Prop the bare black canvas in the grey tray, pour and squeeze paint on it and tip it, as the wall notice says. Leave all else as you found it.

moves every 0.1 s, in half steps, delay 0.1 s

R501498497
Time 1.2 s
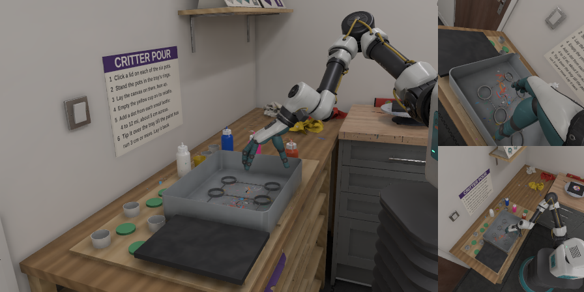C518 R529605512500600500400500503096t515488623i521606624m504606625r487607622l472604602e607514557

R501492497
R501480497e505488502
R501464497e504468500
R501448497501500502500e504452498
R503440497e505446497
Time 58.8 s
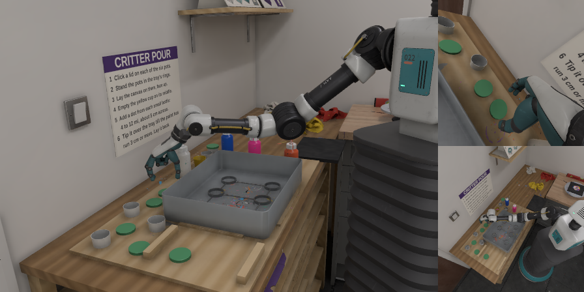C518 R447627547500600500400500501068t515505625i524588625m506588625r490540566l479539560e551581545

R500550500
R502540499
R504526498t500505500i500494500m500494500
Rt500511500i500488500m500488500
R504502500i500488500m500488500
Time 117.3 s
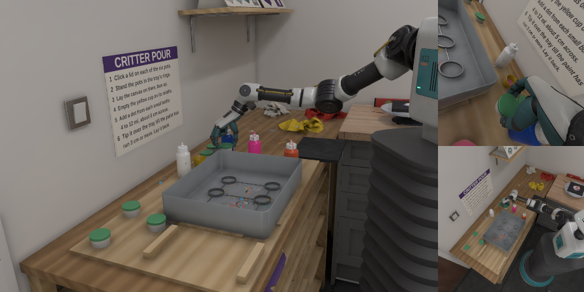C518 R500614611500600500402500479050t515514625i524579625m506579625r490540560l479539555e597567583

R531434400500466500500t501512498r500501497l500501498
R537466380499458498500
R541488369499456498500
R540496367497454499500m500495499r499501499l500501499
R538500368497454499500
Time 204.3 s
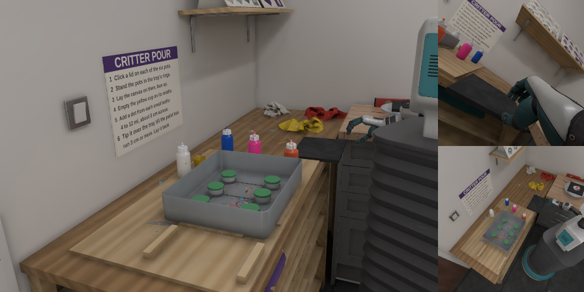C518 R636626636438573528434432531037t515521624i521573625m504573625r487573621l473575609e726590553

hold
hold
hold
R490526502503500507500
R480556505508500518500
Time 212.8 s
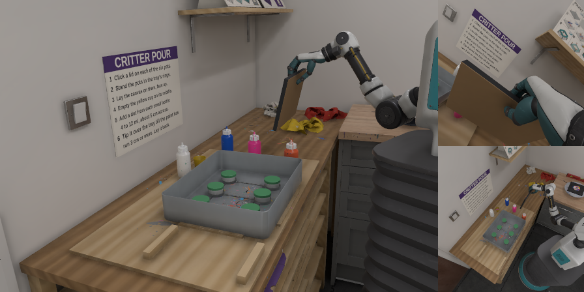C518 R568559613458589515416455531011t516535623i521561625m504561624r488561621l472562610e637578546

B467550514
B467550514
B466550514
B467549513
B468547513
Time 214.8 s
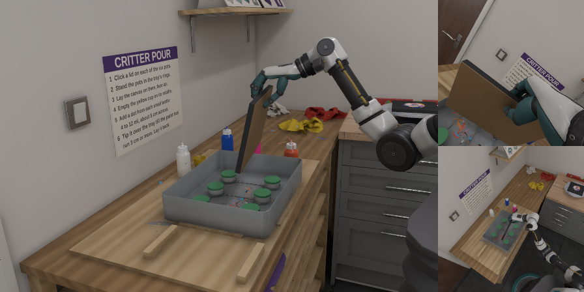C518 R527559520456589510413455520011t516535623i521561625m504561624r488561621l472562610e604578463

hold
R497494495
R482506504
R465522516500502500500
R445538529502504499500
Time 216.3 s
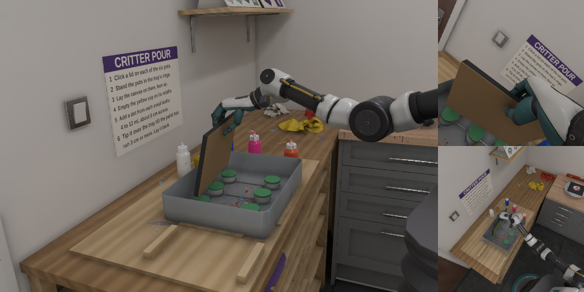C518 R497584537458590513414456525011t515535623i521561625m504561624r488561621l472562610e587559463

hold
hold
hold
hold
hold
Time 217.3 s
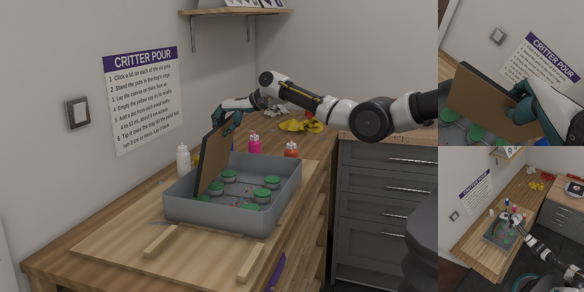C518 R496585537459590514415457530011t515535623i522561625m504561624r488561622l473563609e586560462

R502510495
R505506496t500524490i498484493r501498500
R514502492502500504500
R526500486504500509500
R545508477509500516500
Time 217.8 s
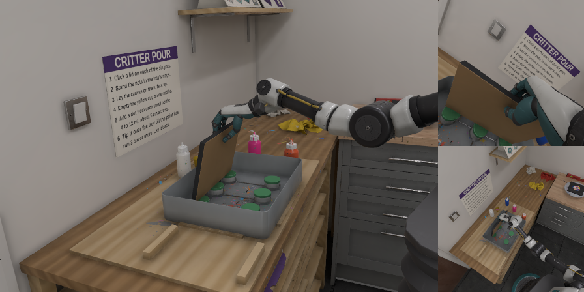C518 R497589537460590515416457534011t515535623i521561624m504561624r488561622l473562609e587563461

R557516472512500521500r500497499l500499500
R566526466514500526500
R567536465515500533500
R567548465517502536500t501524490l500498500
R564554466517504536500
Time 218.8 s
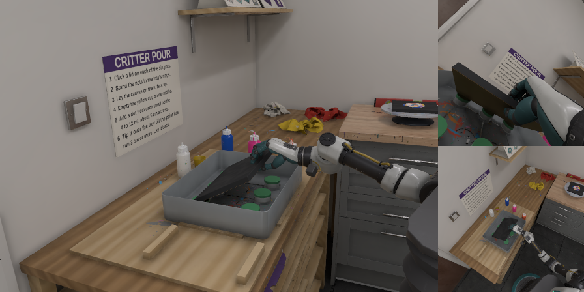C518 R524611525427560534445420524011t514532624i521557623m504559623r488559621l472560609e624600443

R506546495492500488500
R502540495492498484500t503527488i499488496
R501536497491498480500
R499534498490500478500m501494498r500499500
R499530498489500476500t501521492i500489496m501495498r500499500
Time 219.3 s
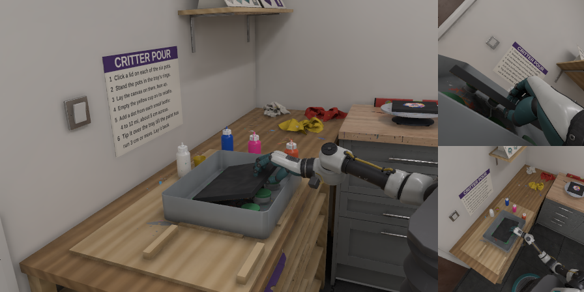C518 R525620524431565532440424527015t515531624i520561624m503563624r488561622l472560609e624600442

R500526496487500477500t500508498i500495498m500497499r500499500
R503516497487500477500t500501500i500500499m500499499r500500499l500502500
R506512495486498474500t500500499i500502500m500501500r500502499l500504500
R506498495487500473500t500498499i500507501m500506500r500510499l500509500
R506494495488500475500t500497499i500510501m500507500r500511499l499514500
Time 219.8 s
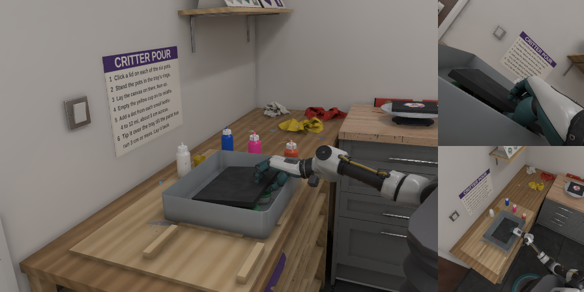C518 R527625523441576527431435532028t515523625i520565624m503567625r488564622l472561609e621600441

R505488496490500478500i501511501m500506500r500510500l500511500
R505472496493500485500t500497500m500503500r500504500l500508500
R505456496497500495500i501500500
R506438495503500505500i500497500m500499500r500499500
R508426494505500511500t500501500
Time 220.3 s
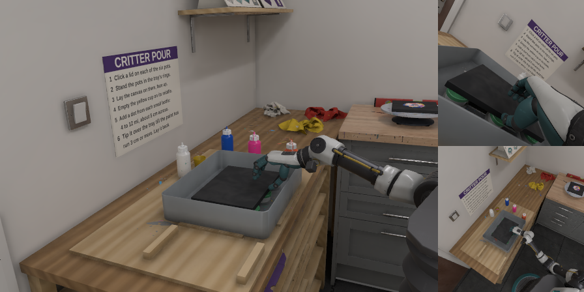C518 R528621522453586522422449536041t515519624i521576625m503574625r488575621l472576609e618599441

R507428492504500509500
R504438494503500505500
R500462496502500504500
R499482498
hold
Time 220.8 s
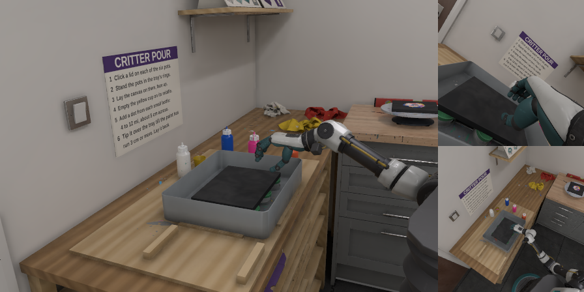C518 R530606522448582524426443534038t515520624i521573625m504574625r488574621l472576609e620599442

hold
hold
hold
R499498498
hold
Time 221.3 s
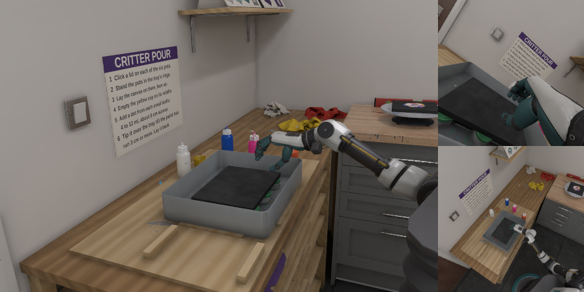C518 R530606522448582524426442534038t515520624i521573625m504573625r488574621l472576609e620599442

hold
hold
R500478496t500493500i500507500m500507500r500507500l500507500
R500460496t500485500i500515500m500515500r500515500l500515499
R498454496
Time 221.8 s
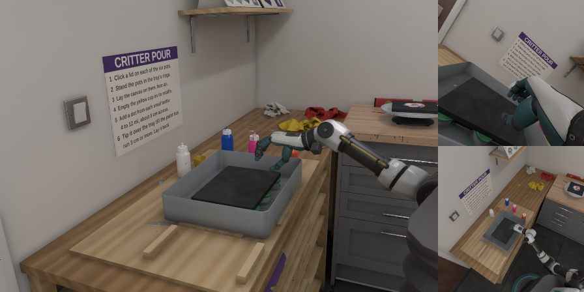C518 R529606522448582524426442534040t515519624i521574625m503575625r488575622l472577610e620599442

R499464498
R499476498
hold
hold
hold
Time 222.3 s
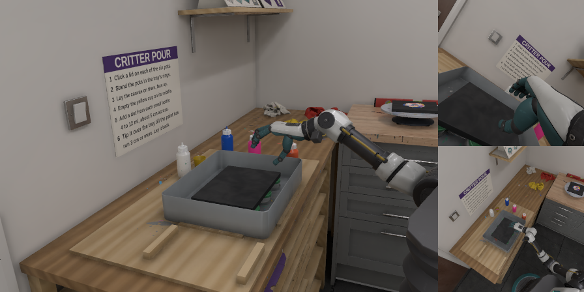C518 R529598522448582524426442534068t515505624i521588625m503588625r488589621l472591608e618598443

hold
Rt500498501i500503501m501501501r500499500
Rt500493501i501509501m501506501r500484496l501492502
Rt500487500i502511500m502512500r501460479l504469499
Rt500486499i502514499m502515500r502454456l508449479
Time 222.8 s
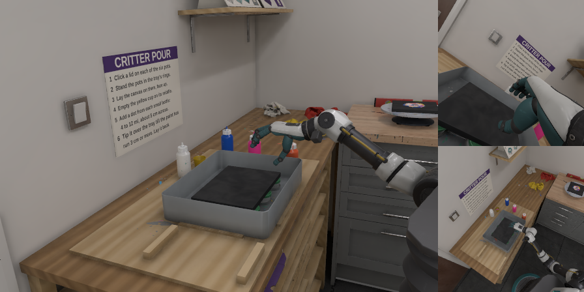C518 R529599522448582524426442534073t515503625i521592626m504590626r488585621l472590609e618598443

Rt500489498m502512499r501470452l506456455
Ri501506499r501489466l503480453
Rl500498471
Rm500501500r501500495l500501492
Rl500500498
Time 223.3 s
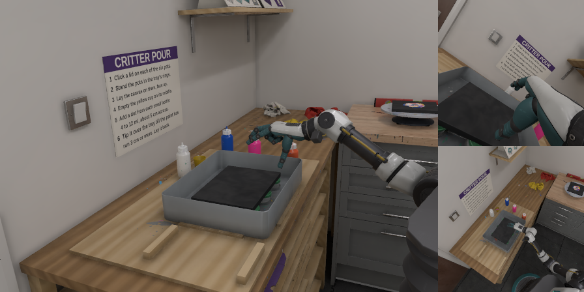C518 R529599522448582524426442534096t515488623i524606624m506606625r490540568l479539562e618598443

hold
B500498502
Rl500501499 B500495506
B500490512
B500484518
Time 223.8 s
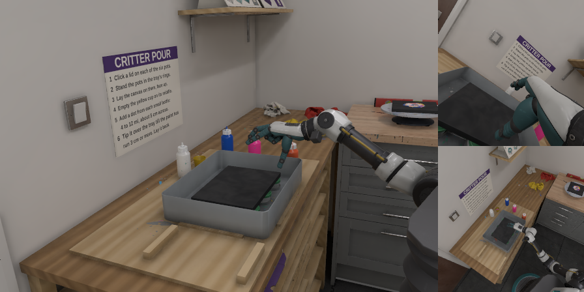C518 R529598522448582524426442534096t515488623i524606624m506606625r490540566l478539560e618598444

B500479524
R504498500 B500475529
B500470534
B500466539
B500462544
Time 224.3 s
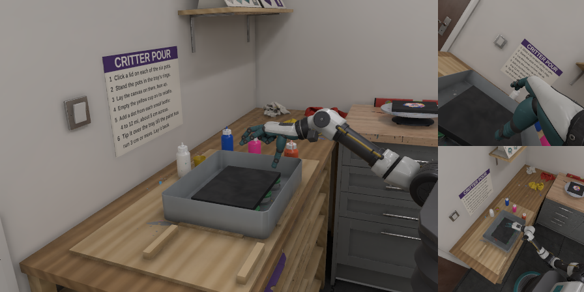C518 R523599522446582519423442527096t515488623i524606624m506606625r490540566l478539560e620598453

B500459548
B501456552
B501453555
B501450558
B501448560
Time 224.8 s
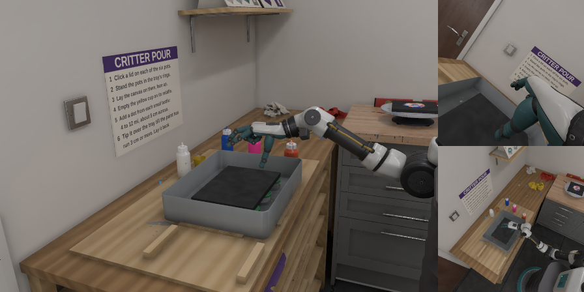C518 R513598521443582508419442512096t515488623i524606624m506606625r490540566l478539560e621598471

B501447561
B502445563
B502445564
B502445564
B501446564
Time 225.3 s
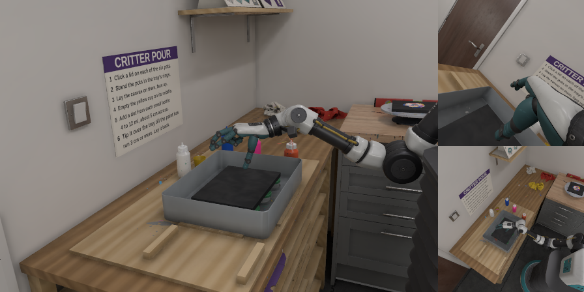C518 R500598517443582495419442493096t515488623i524606624m506606625r490540566l478539560e616598493

B501446563
B501447562
B502448560
B501450558
B501453555
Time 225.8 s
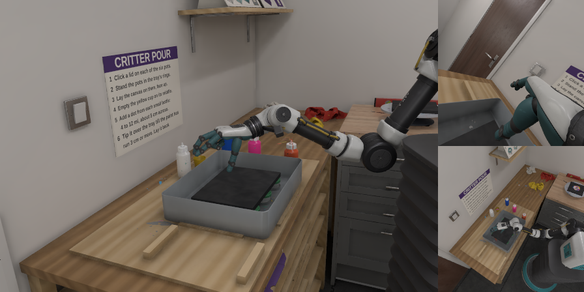C518 R489598509445582481423442474096t515488623i524606624m506606625r490540566l478539560e607598513

B501455552
B501458548
B500462544
B500466539
B500471534
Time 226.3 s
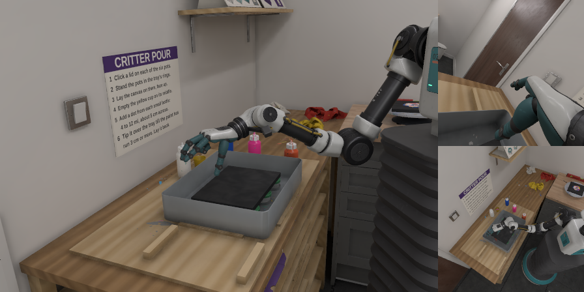C518 R481599501450582471429442460096t515488623i524606624m506606625r490540566l478539560e597598528

B500475529
B500480524
B500484519
B500489513
B500494506
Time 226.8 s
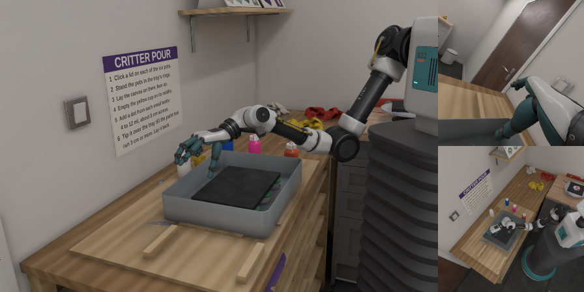C518 R477599496453582466433442452096t515488623i524606624m506606625r490540566l478539560e590598534

hold
hold
hold
hold
hold
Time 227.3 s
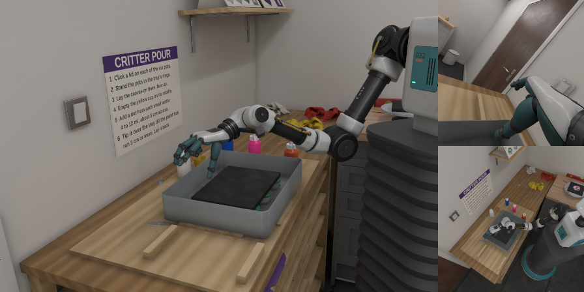C518 R477598496454582466434442452096t515488623i524606624m506606625r490540566l478539560e589598535

hold
hold
hold
hold
R504494529507500501500t500511502i500495501m500494500
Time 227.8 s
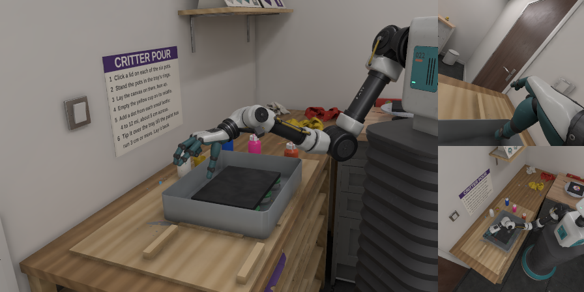C518 R477599496454582466434442452096t515488623i524606624m506606625r490540566l478539560e589598536

R507494563513500500500t500517502i500488501m500488500
R508496600521500502500t500516501i500487501m500488500
R509496619524500500500t500506500i500489500m500488500
R508496628529500500500t500503500i500496500m500495500
R510494627531498501500i500496500m500495500
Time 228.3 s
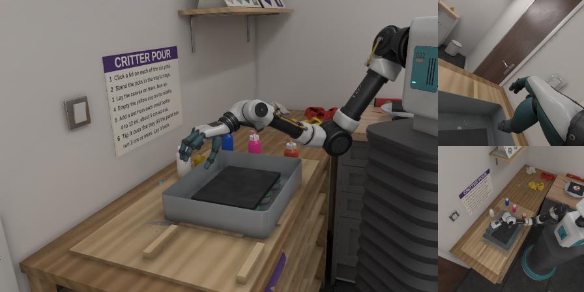C518 R478599514453585476434449445073t515504625i524592626m506593625r490540566l478539560e589597551

R511498625540498501500t500507500i500499500m500499500
R510496623549500502500t500501500i500498500m500498500
R509502621556500503500t500509500i500496500m500495500r500500499l501500499
R508512617558500502500t500498500i500499500m500499500r499500500l501500500
R508528617549500502500
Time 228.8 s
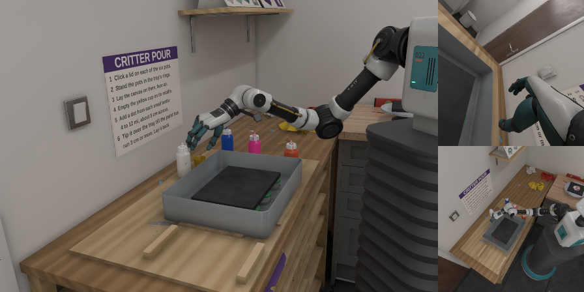C518 R479599548452587508435471429065t515508625i524588626m506588625r490540566l479539560e590590575

R509542619538500500500i500502500
R509554619526500499500
R508558617520500500500
R508558613516500501500
R509556606514500502500
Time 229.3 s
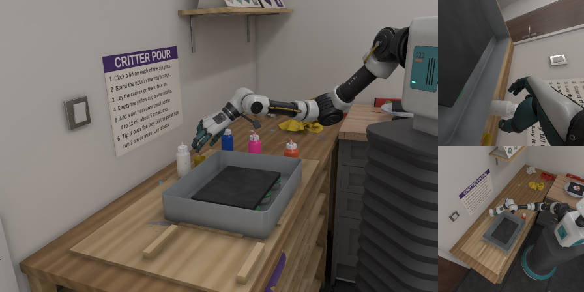C518 R480610579451580534436494423067t515506625i524588626m506588625r490540566l479539560e596582591

R508544584512500501500
R505530559509500500500
R503514530
R502502510
hold
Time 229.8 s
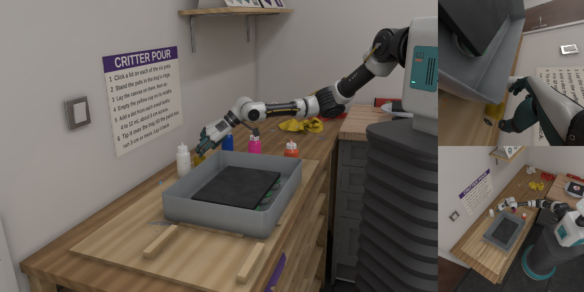C518 R481620599451577541436500423067t515506625i524588626m506588625r490540566l479539560e599578597

hold
hold
hold
hold
R500498496
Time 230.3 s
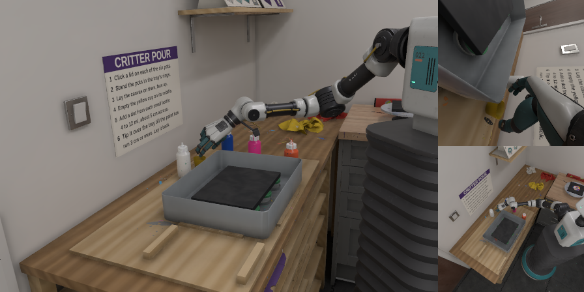C518 R482620599451577541436500423067t515506625i524588626m506588625r490540566l479539560e599578597

hold
hold
hold
R487514510
R472534521
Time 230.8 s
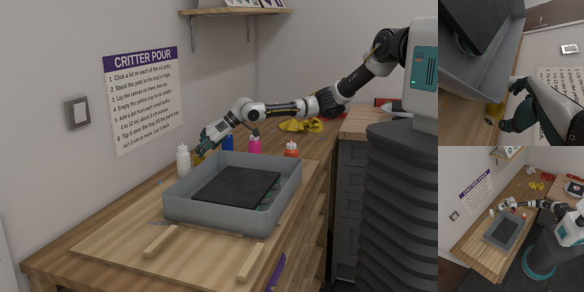C518 R481621598451577541436500423067t515506625i524588626m506588625r490540566l479539560e599578596

R465548525
R468548521
R475540518
R483526512
R494510505
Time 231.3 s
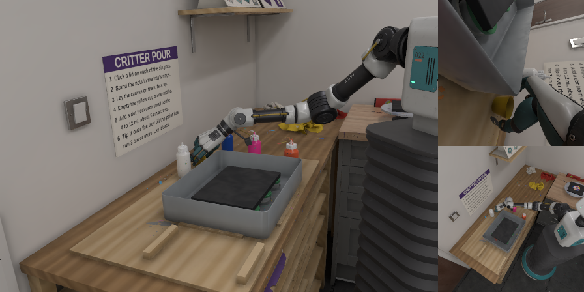C518 R474632604451577541436500423067t515506625i524588626m506588625r490540566l479539560e589581587

hold
R504496498
Rt500505500i500495500m500494500
Rt500511500i500489500m500488500
Rt500511500i500489500m500488500
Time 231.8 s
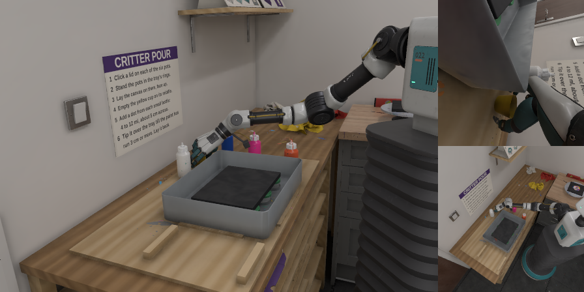C518 R473634605451577541436500423066t515506625i524588626m506587625r490540566l479539560e586581585

Rt500510500i500489500m500488500
Rt500510500i500490500m500495500
Rt500508500i500494500m500495500
Rt500500499i500499499m500499499
Rt500504499i499497499m500496499r500500498l500500498
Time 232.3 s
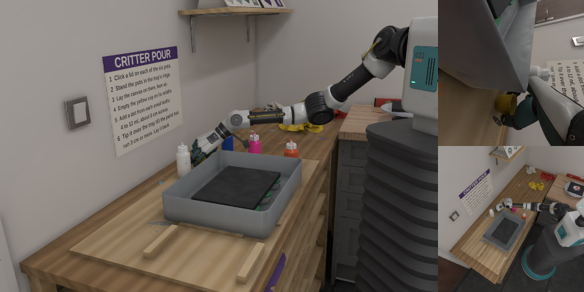C518 R473634605451577541436500423041t515518625i524574626m506574626r490540566l479539560e586581585

R504492498t501507499i499496499m500495499r500500497
R504472498m500496499l501500497
R504448498t501510498i500495499m500495499r500500497
R502424499r500500497l501501497
R504410494
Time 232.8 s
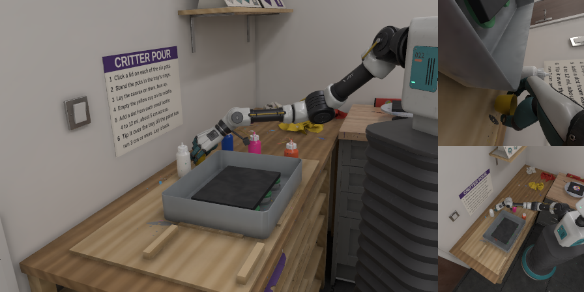C518 R473629605451577541436500423040t516517625i523574625m506573625r490540563l479539557e588580587

R511404480497502497500t500509499r500500497l500500498
R520408462491504495500r500501497l500500498
R530428436485508491500
R541456413482510489500r500501497l500501498
R546478400478512486500
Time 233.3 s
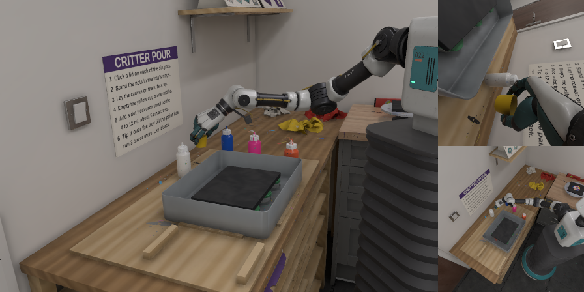C518 R476608598454580538434498425040t516518624i524573625m506572625r490541559l479540553e592574596

R548490399478512486500
R547496397477512484500r500501499l500501498
R547496397475512485500
R546496400478510486500
R548498399479510488500r500502499
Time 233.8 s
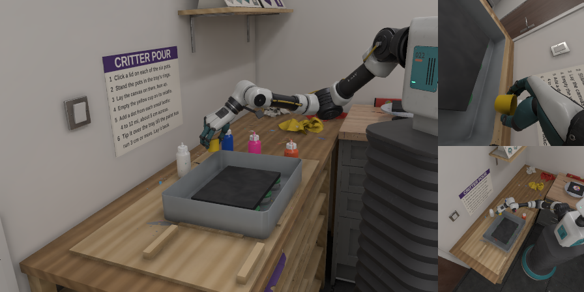C518 R490606570470592524425493434040t516518624i524573625m506572625r490542556l478542551e597582592

R548502399481510487500
R549504396483510488500
R547506397487508491500
R548510399488506492500
R546512404489504494500
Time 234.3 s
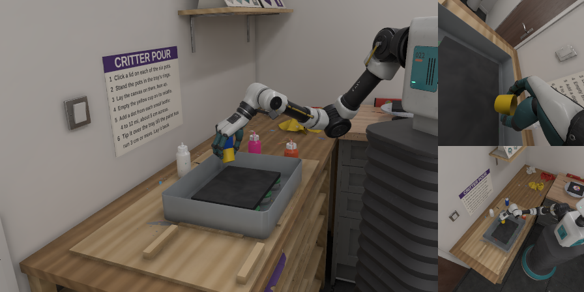C518 R501608547480597514420491441040t516518624i524573625m506572625r490543556l478542550e599593577

R542512410491504495500
R534510430494504496500
R523506450496502495500
R512502474
hold
